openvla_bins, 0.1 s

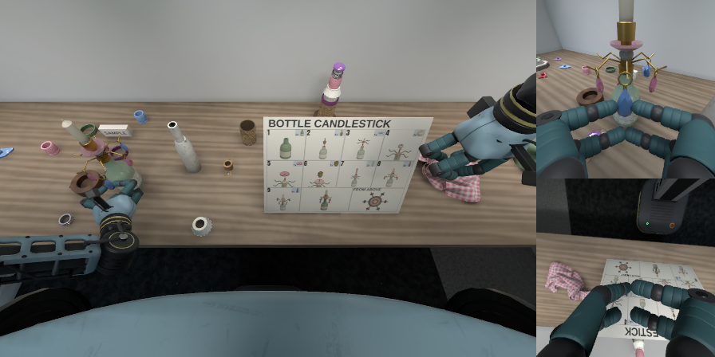R 319 -12 411, 0 49 87, -100 8 -4, 0, tips 1 1 132, 19 13 106, -19 13 106, -19 -13 105. L -411 23 613, -47 -57 67, 87 -43 25, 14, tips 18 14 109, 19 -16 109, -19 -7 108, -19 6 108. Base. Head 0 60. Camera 681, 0 -50 -87

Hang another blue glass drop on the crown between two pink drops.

128 128 128 128 128 128 0 128 128 128 128 128 128 128 128 128 128 128 128 128 128 128 128 128 128 0 128 128 128 128 128 128 128 128 128 128 128 128 128 128 128 128 128
